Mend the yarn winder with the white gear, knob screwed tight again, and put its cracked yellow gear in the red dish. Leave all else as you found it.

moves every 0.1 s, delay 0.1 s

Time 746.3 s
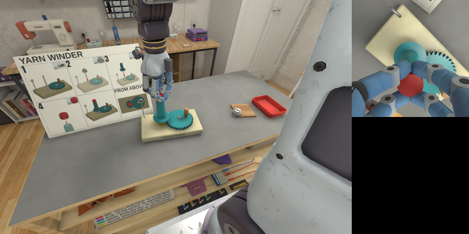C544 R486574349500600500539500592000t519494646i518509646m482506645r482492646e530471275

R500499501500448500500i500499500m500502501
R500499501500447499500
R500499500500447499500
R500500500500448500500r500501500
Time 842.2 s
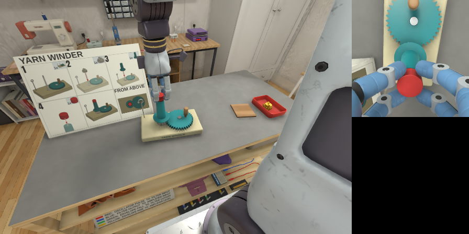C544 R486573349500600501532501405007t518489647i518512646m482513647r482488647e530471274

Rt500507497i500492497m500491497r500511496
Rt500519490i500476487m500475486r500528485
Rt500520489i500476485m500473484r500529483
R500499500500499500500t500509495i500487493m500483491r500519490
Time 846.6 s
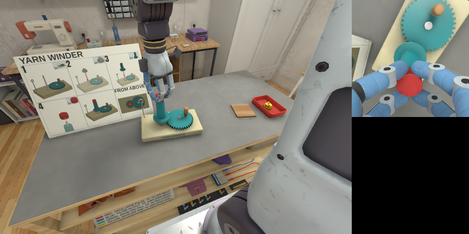C544 R486573349500600501570501429013t518485647i518514646m482514646r482486647e530471274

R500500500500471500500i500506501r500492500
R500501500500455499500t500498500r500496500
R500501500500448499500m500501500r500499500
R500500500500447500500
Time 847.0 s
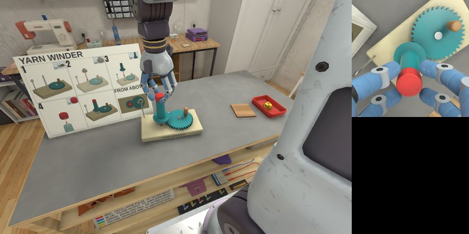C544 R486574349500600501597500477021t518482647i518518647m482519647r482481647e530471274

R501500500500446500500m500499500r500501500
R500500500500446500500
R500500500500446499500
R500500500500447499500
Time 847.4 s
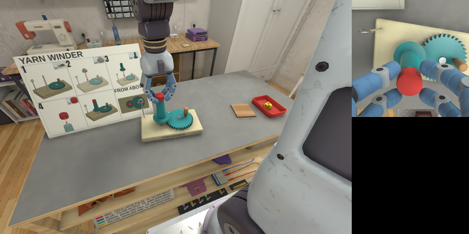C544 R486573349500600501584500554021t518482647i518518647m482518646r482482647e530471274

R500500500500447500500
R500500500500446500500
R500500500500446500500
R500500500500446500500
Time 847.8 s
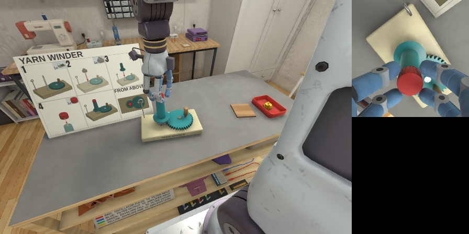C544 R486574349500600501519500598021t518482647i518518647m482518646r482482647e530471274

R500500500500446499500
R500500500500446499500
R500500500500447500500
R500500500500447500500
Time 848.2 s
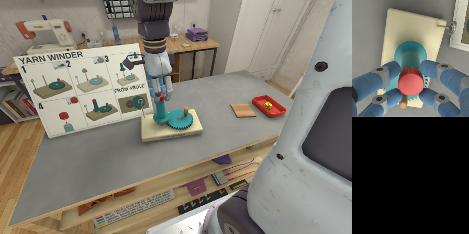C544 R486573349500600500443500582021t518482647i518518647m482518646r482482647e530471274

R500500500500446500500
R500500500500446499500
R500500500500446499500
R500500500500446500500
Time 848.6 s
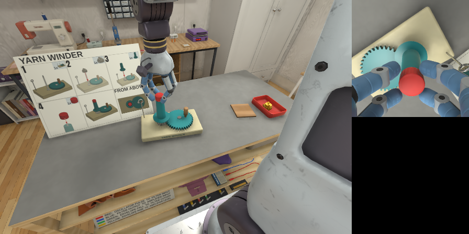C544 R486574349500600500401500515021t518482647i518518647m482518646r482482647e530471274

R500500500500447500500
R500500500500447500500
R500500500500446499500
R500500500501446499500
